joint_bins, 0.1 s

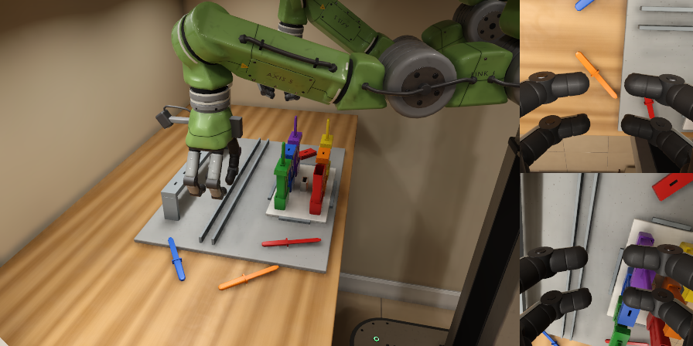R joints -12 -15 64 77 106 162 -74, 488 -118 204, 15 0 -99, -97 -22 -14, 24, tips 18 -20 130, 18 20 131, -18 20 130, -18 -20 130. L joints 13 -11 84 34 128 138 -156, 514 298 179, 0 0 -100, -1 -100 0, 24, tips 18 20 131, 18 -20 130, -18 -20 130, -18 20 131. Torso joints 825. Base. Camera 297 865 549, 21 -85 -49, -97 -24 0

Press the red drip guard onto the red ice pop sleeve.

135 126 127 122 136 121 155 48 128 128 128 128 128 128 128 128 128 128 128 128 128 128 127 128 128 127 128 48 128 128 128 128 128 128 128 128 128 128 128 128 129 128 128 128
